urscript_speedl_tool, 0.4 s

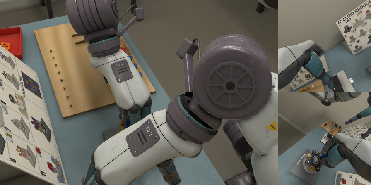R -13 604 501, 0 100 1, 46 1 -89, 14, tips 21 41 153, 34 74 154, 9 76 154. L -10 491 268, 0 100 0, 93 0 37, 119, tips 22 14 152, 30 -130 154, 6 -130 154. Camera 1538, 1 72 70, 100 -1 0

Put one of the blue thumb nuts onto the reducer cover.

speedl(in_tool([0.003, 0.001, 0.000, 0.01, 0.02, 1.22]), a=5) # right
rq_move(254) # right
set_thumb([0.003, 0.001, -0.001]) # right
set_index([0.000, 0.000, 0.000]) # right
set_middle([0.000, 0.000, 0.000]) # right
speedl(in_tool([0.000, 0.000, 0.000, 0.00, 0.00, 0.00]), a=5) # left
rq_move(0) # left
set_thumb([0.000, 0.000, 0.000]) # left
set_index([0.000, 0.000, 0.000]) # left
set_middle([0.000, 0.000, 0.000]) # left
